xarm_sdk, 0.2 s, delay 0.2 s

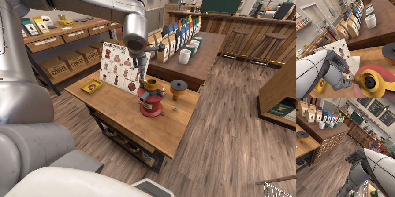R 406 -388 444, 0 0 -100, 100 0 0, 104, tips 9 -10 133, 25 112 135, 7 113 135, -11 113 131. L 550 265 244, 0 0 -100, -86 -50 0, 30, tips 15 -27 135, 26 -74 136, 7 -74 135, -11 -44 70. Base. Head 25 45. Camera 127 34 546, 64 29 -71, 42 -91 0
right.set_servo_cartesian([405.6, -387.6, 444.4, -179.9, -0.1, 90.1])
right.set_gripper_position(850)
right.move_thumb(8.8, -10.0, 133.1)
right.move_index(24.9, 112.2, 134.9)
right.move_middle(6.5, 112.7, 135.3)
right.move_ring(-11.4, 113.1, 131.3)
left.set_servo_cartesian([550.4, 265.2, 243.8, 179.8, 0.1, -59.9])
left.set_gripper_position(249)
left.move_thumb(14.7, -27.5, 134.5)
left.move_index(25.7, -73.9, 135.7)
left.move_middle(6.7, -74.1, 135.5)
left.move_ring(-10.8, -43.8, 69.7)
base.move(0.0, 0.0, 0.0)
head.move(24.8, 45.3)

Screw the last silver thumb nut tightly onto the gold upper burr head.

right.set_servo_cartesian([406.5, -388.8, 443.6, -179.9, -0.2, 90.1])
left.set_servo_cartesian([568.1, 174.6, 258.4, 179.7, 0.0, -44.8])
left.set_gripper_position(247)
left.move_thumb(15.0, -27.7, 134.6)
left.move_index(25.7, -73.7, 135.6)
left.move_middle(6.5, -73.8, 135.7)
left.move_ring(-10.8, -43.0, 70.6)
base.move(0.0, 0.1, 0.0)
